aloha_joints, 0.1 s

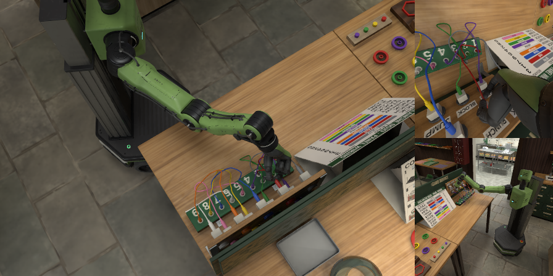R joints 78 42 54 -99 -98, 560 -645 1042, -3 -86 -50, 66 36 -66, 0, tips 20 36 107, 19 54 108, 7 44 63, -10 43 56. Torso joints 521. Base. Camera 402 -1051 2512, -3 36 -93, 100 -6 -6
[1.359, 0.725, 0.945, -1.724, -1.718, 0.00, 0.020, 0.036, 0.107, 0.019, 0.054, 0.108, 0.007, 0.044, 0.063, -0.010, 0.043, 0.056, 0.521, 0.000, 0.000, 0.000]

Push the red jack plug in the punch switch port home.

[1.351, 0.726, 0.964, -1.737, -1.714, 0.00, 0.021, 0.056, 0.094, 0.023, 0.034, 0.094, 0.007, 0.044, 0.063, -0.010, 0.043, 0.056, 0.521, 0.000, 0.000, 0.000]
